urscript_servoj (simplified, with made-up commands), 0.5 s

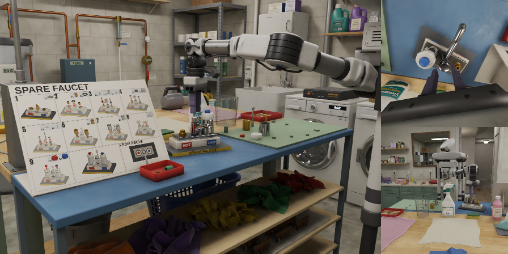R joints -82 105 92 80 75 91 -30, 679 389 1012, -1 0 -100, -53 85 0, 32. Torso joints 650. Base. Camera -339 1082 1208, 82 -54 -21, -55 -84 1
servoj([-1.4353, 1.8340, 1.6070, 1.3965, 1.3071, 1.5876, -0.5193])
rq_move(181)
set_torso([0.650])
set_base([0.000, 0.000, 0.0000])

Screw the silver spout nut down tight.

servoj([-1.4357, 1.8622, 1.6894, 1.4098, 1.2588, 1.5096, -1.6112])
